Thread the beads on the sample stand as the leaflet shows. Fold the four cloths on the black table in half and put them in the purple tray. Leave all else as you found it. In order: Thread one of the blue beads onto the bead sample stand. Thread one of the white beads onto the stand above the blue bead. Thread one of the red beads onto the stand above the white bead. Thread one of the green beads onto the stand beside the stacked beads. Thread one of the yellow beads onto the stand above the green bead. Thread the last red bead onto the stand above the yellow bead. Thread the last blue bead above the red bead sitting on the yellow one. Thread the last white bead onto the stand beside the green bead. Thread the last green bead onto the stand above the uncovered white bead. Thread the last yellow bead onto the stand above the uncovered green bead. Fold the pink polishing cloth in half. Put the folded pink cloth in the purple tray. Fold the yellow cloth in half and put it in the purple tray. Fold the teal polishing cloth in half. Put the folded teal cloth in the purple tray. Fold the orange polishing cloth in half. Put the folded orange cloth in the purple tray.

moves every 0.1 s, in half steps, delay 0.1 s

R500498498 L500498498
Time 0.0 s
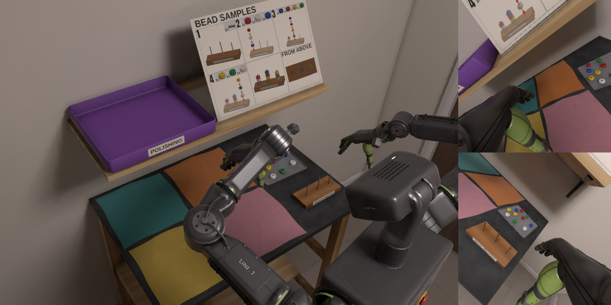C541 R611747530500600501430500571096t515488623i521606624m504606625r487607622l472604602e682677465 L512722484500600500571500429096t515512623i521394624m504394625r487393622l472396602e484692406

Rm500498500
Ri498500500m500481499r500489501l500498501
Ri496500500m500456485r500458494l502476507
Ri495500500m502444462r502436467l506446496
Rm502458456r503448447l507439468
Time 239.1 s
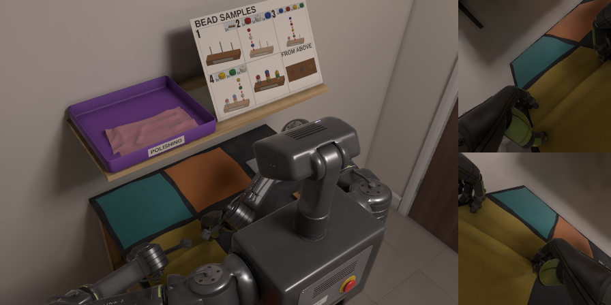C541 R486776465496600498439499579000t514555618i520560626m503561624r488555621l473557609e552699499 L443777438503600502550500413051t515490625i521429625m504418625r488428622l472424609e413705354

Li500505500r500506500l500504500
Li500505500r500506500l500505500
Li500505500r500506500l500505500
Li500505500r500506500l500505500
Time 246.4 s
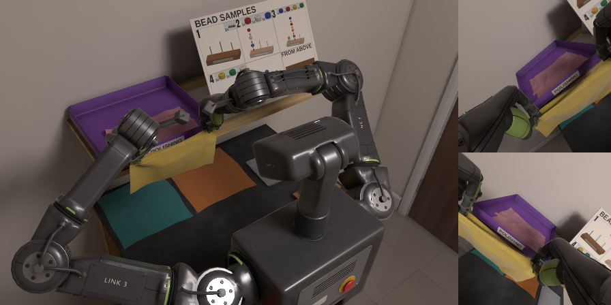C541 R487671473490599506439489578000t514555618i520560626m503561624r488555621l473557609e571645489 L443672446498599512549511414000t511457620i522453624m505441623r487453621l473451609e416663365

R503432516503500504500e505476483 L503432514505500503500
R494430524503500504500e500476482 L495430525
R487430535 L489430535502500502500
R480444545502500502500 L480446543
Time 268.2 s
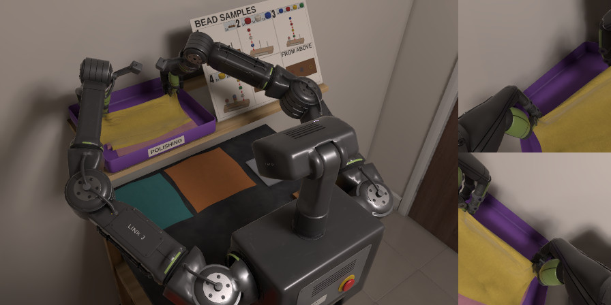C541 R458677522494600501438496579000t514555618i520560626m503561624r488555621l473557609e547658489 L412678498501600506549505413000t511455620i522453625m505441623r487453621l473451609e428663405

R515474483 L516476478
R515474483 L516476480
R517476482 L516476480500500502500
R517476482 L516476478
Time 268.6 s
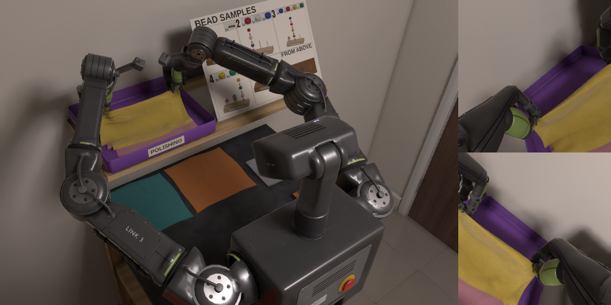C541 R461672519494600501439496579000t514555618i520560626m503561624r488555621l473557609e549655488 L415673494501600506549505413000t511455620i522453625m505441623r487453621l473451609e427661402

R517474482 L516478478
R517474482 L518478478
R517476482 L520478478
R517478482 L520478476
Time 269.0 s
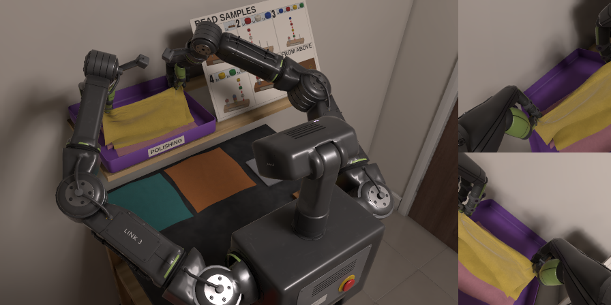C541 R464667515494600501439495579000t514555618i520560626m503561624r488555621l473557609e551652488 L418669489501600506549505413000t511455620i522453625m505441623r487453621l473451609e426659399

R517480484 L520484476
R516484487 L522490475
R512488489 L522496477
R511492494 L518498480
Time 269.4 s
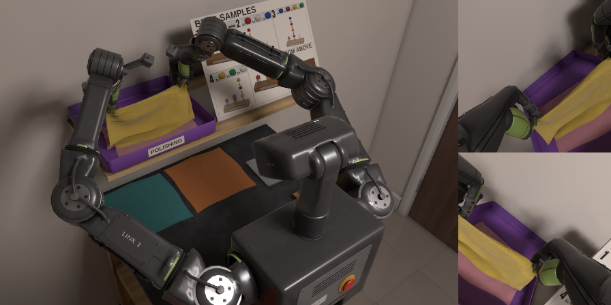C541 R466663511494600501438496579000t514555618i520560626m503561624r488555621l473557609e554650487 L422666484501600506549505413000t511455620i522453625m505441623r487453621l473451609e425658395

R509496496 L515500485
R508498498 L512500487
hold
hold
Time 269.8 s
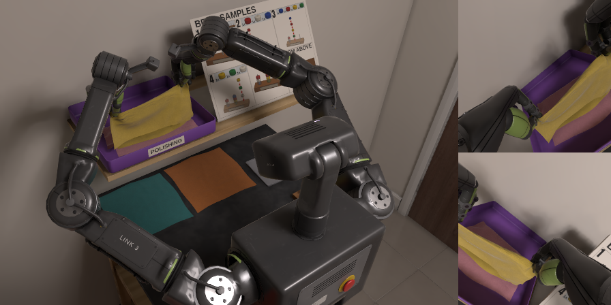C541 R468662510494600501439496579000t514555618i520560626m503562624r488555621l473557609e555650488 L425666481501600506549505413000t511455620i522453625m505441623r487453621l473451609e424658392

hold
hold
hold
hold
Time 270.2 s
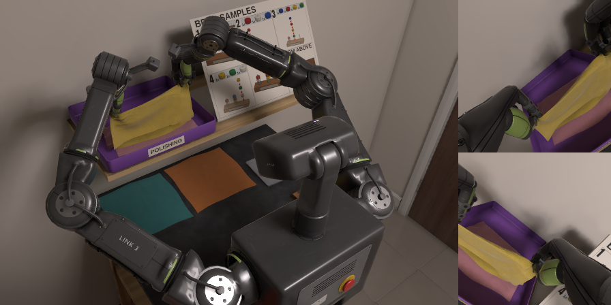C541 R468662511494600501438496579000t514555618i520560626m503562625r488555621l473557609e555650488 L425666481501600506549505413000t511455620i522453625m505441623r487453621l473451609e424658392

R502500502 L504502499
R503506504 L502508502
R500514508 L501516504
R496518511 L499522504
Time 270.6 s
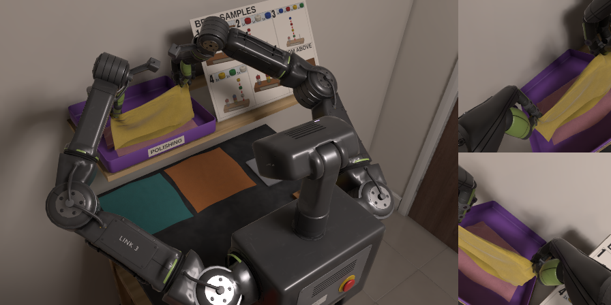C541 R468663511494600501438496579000t514555618i520560626m503562624r488555621l473557609e555650488 L426667481501600506549505413000t511455620i522453625m505441623r487453621l473451609e423659392

R495520513 L496522509
R493520516 L494518511
R491520518 L493516514500500498500
R491520518 L491516514498500498500
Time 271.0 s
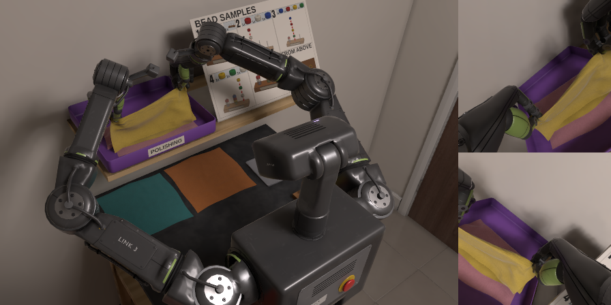C541 R466668514494600501438496579000t514555618i520560626m503562625r488555621l473557609e554653489 L424672483501600506549505413000t511455620i522453625m505441623r487453621l473451609e422661393

R492520520498500498500 L491514516
R492520520 L491514516
R489520518 L489516516498498498500
R489520516500500500500e485508497 L489518516
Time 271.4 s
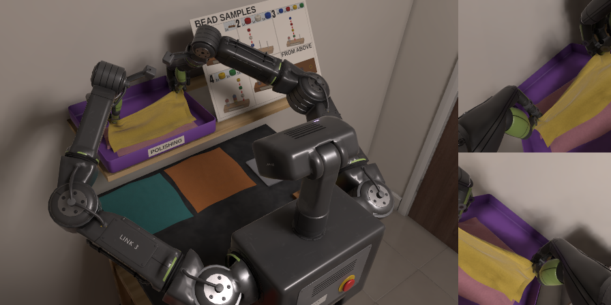C541 R463673518495600499438497579000t514555618i520560626m503562625r488555621l473557609e551656489 L422676487502600505549503413000t511455620i522453625m505441623r487453621l473451609e423663396

R491522516498500498500 L489516516
R491520516 L489516515500500500500
R491522516 L491518514
R491522518500502500500 L491518514498500498500
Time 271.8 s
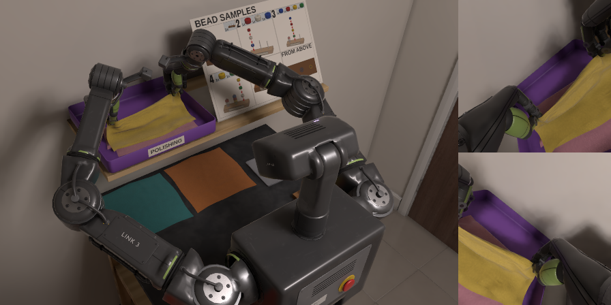C541 R460678522496600498438499579000t514555618i520560626m503562625r488555621l473557609e547658489 L419680491503600504550502413000t511455620i522453625m505441623r487453621l473451609e424664399

R491520518498502498500 L491514514
R493518514 L493512514
R496512509 L494510509
R499506504 L499506504498502500500
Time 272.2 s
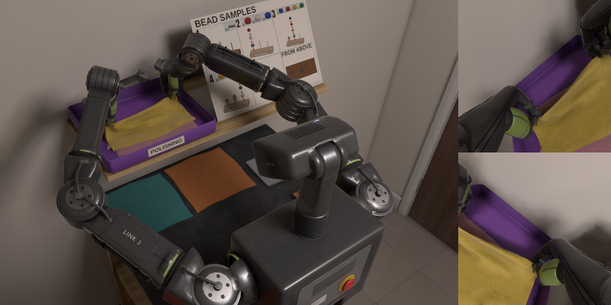C541 R457683526497600497439501579000t514555618i520560626m503562625r488555621l473557609e544661488 L416684494503600502550500413000t511455620i522453625m505441623r487453621l473451609e425666401

R502502502
L502498498500500500500
hold
hold
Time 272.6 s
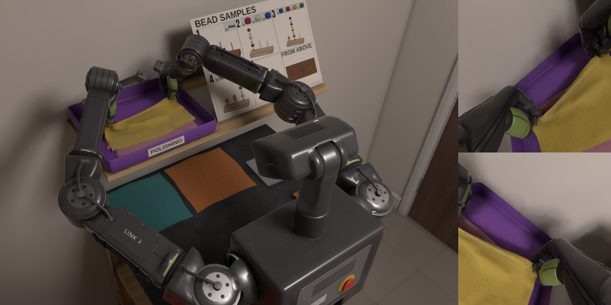C541 R457684527497600497439500579000t514555618i520560626m503562625r488555621l473557609e543661488 L416685495504600501549500413000t511455620i522453625m505441623r487453621l473451609e425666402

hold
Rt506517489i499477490m501492497r500501500l499501500 Lt508479489i497518490m500505498r500498500l499498501
Rt503499499i500489495m501498498r500507501l499507500 Lt506494498i499501499m499499500r500491501l498491501
Rt501477505i498504498m500505500r500512500l499512500 L504496499t504513504i500485501m499492502r499479502l498482501
Rt499470507i496511500m500508501l500510500 Lt504521505i500480501m500490502r500484500l500483500
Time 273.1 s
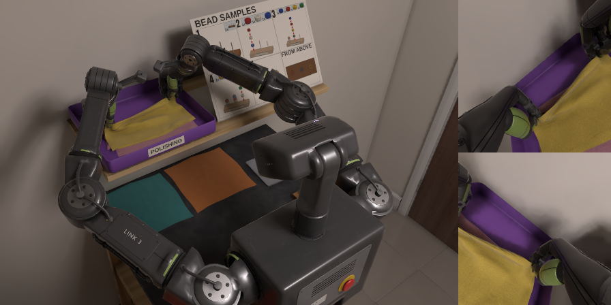C541 R457684527497600497439500579000t516555618i526558626m504561625r488556622l472558609e543661488 L415685495504600502550500413000t511455619i521452625m504440623r487450622l472448610e425667402

Rt501467507i497513500m500508501r500509500l501509500 Lt505524505i499480500m500491501r501491499l501489500
Rt500483503i499508501m500504501r500505500 Lt501514502m500496500r501494499l501493499
Rt500495500m500501500 Lt500504501i500496500m500499500
Rt500501500i500499500l500501500 Lt500499500
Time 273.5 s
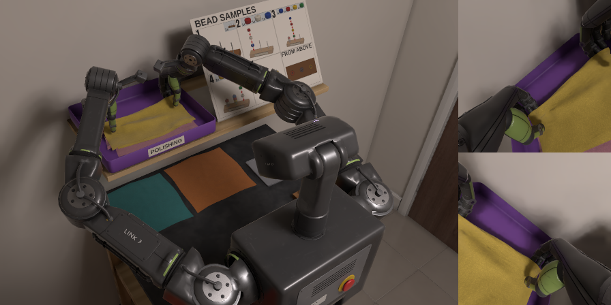C541 R457684527497600497439500579032t515523625i521570625m504570625r488569622l473571609e543661488 L415685495504600502550500413031t515477624i521430625m504430625r488434622l472431610e425666402

R502498498 Lt500498500l501498500
R502498500t500501500 L502498500i500501500
R500498502 L500498502
R500498502 L501498504
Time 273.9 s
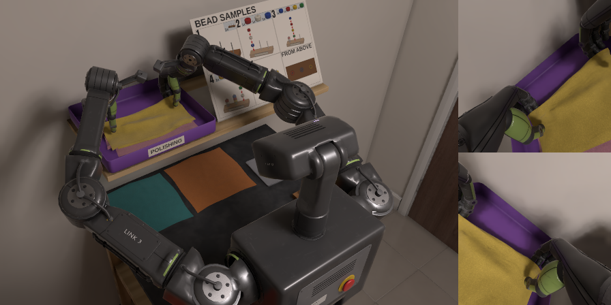C541 R456684527497600497439500579031t515524625i521569625m504569625r488570622l473572609e542661488 L415685495504600502550500413030t515476625i521431626m504430625r488430622l473428609e425666403

R500498502 L501498504
R501498504 L499498504
R501498504 L499498504
R499498504 L499498504
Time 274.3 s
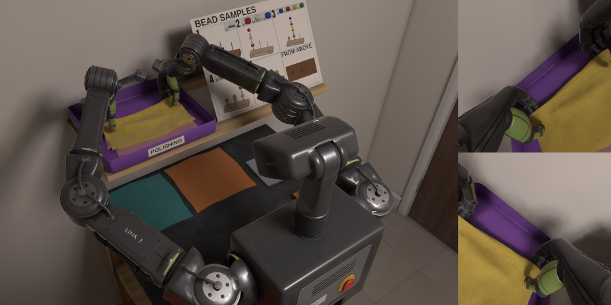C541 R456684528497600497439500579030t515524625i521569625m504569625r488570622l473572609e541661487 L415685496504600502549500413030t515476625i521431626m504430625r488430622l473428609e426666404

R499498504 L499498504
R501498504 L499498506
R501498504 L499496506
R501498504 L499496504
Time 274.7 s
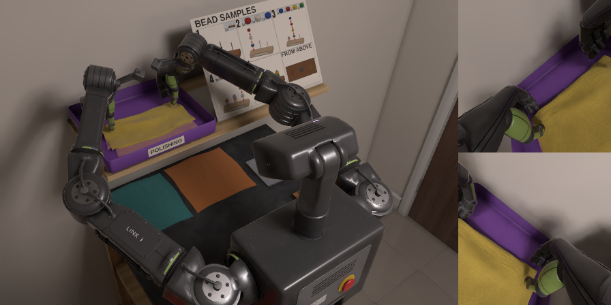C541 R455684530497600497439500579030t515524625i521569625m504569625r488570622l473572609e539662486 L414685498504600502549500413030t515476625i521431626m504430625r488430622l473428609e427666405

hold
hold
hold
R504498499
hold
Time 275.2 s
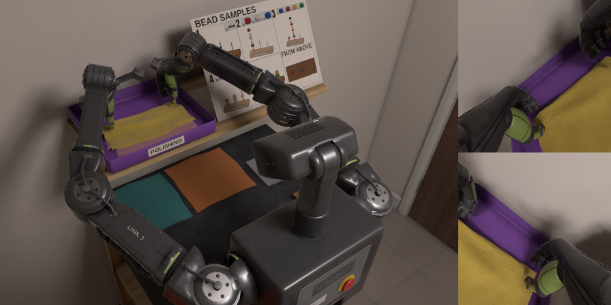C541 R454684530497600497439500579030t515524625i521569625m504569625r488570622l473572609e538662485 L413685498504600502549500413030t515476625i521431626m504430625r488430622l473428609e427666406

hold
R505484495504498501500 L503484495503502504500
R508468490506496501500 L502468491503504505500
R512456479509496502500 L505454483504504507500
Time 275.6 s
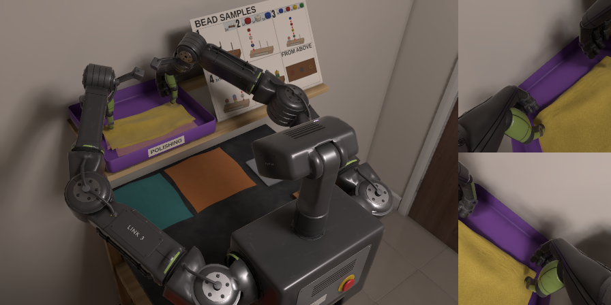C541 R454683530497600498438499579030t515524625i521569625m504569625r488570622l473572609e538661485 L413684498503600502549501413030t515476625i521431626m504430625r488430622l473428609e427666405

R518454468509496502500 L511454471506502509500
R531460453507498503500e546474515 L522460455505502507500
R542470436505500503500 L533472442503500504500
R552480422502500502500 L545480430502500502500
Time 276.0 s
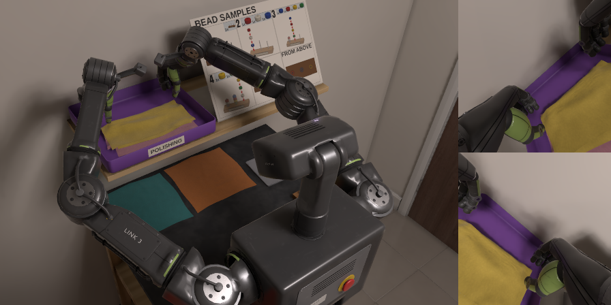C541 R457674524495600504436494577030t515524625i521569625m504569625r488570622l473572609e545656487 L415675492497600506547507412030t515476625i521431626m504430625r488430622l473428609e425663399

R557486415 L552486424502500502500
R555492418500500500500e549482511 L552490422
R551496418e544482506 L549494421
R553502416e537486503 L549500417
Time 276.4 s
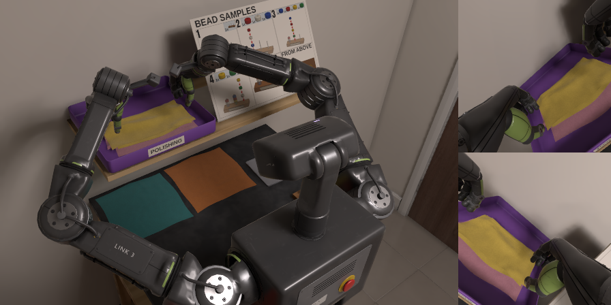C541 R468671506494600506437491577030t515524625i521569625m504569625r488570622l473572609e559652491 L425672476496600508547509412030t515476625i521431626m504430625r488430622l473428609e420662386

R552504414e533488502 L550504415
R549504417 L549506419
R544508424 L544508424
R533516440 L533516438e495506454
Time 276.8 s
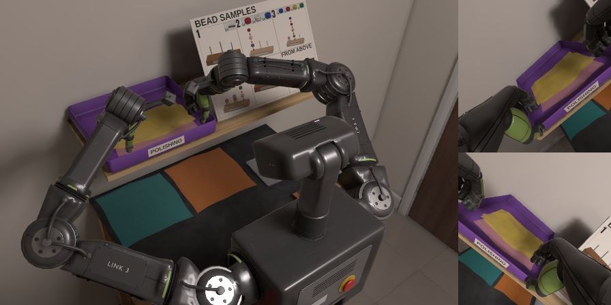C541 R479672488493600506437491577030t515524625i521569625m504569625r488570622l473572609e567649491 L435673458496600508547509412030t515476625i521431626m504430625r488430622l473428609e416664374

R523528453 L523528453
R517552462498500498500 L517552464
R512576469497500496500e496518511 L513576471498500498500
R509592476 L507592476
